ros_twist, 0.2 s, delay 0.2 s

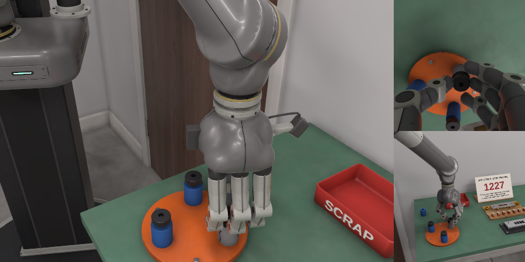R 445 432 875, 1 0 -100, 100 2 1, 24, tips 0 -21 175, 30 15 176, 0 26 179, -30 14 176. Base. Camera 881 323 1315, -82 11 -56, 13 99 1

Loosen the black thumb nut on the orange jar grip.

twist: {linear: {x: 0.003, y: -0.005, z: 0.001}, angular: {x: -0.01, y: -0.02, z: 2.05}}
gripper: {position: 0.009}
thumb: {thumb_x: 0.000, thumb_y: 0.000, thumb_z: 0.000}
index: {index_x: 0.000, index_y: 0.000, index_z: 0.000}
middle: {middle_x: 0.000, middle_y: 0.000, middle_z: 0.000}
ring: {ring_x: 0.000, ring_y: 0.000, ring_z: 0.000}
cmd_vel: {linear: {x: 0.000, y: 0.000}, angular: {z: 0.00}}
